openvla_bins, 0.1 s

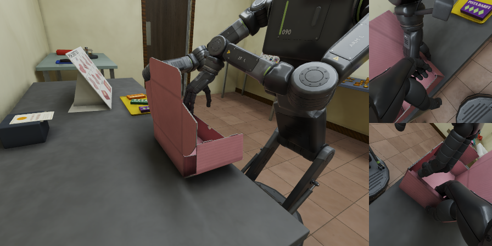R -57 14 733, -5 90 43, 58 38 -72, 5, tips 15 47 123, 21 68 125, 4 66 124, -13 64 121, -27 67 109. L 57 -65 727, 18 86 48, 96 -27 13, 65, tips 15 -9 125, 22 -94 125, 4 -85 125, -12 -85 122, -27 -87 109. Base. Camera 1143, 5 -90 -43

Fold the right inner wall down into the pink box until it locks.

128 128 128 128 128 128 0 128 128 128 128 128 128 128 128 128 128 128 128 128 128 128 128 128 128 128 128 128 163 128 128 128 128 131 128 128 128 128 128 128 128 128 128 128 128 128 128
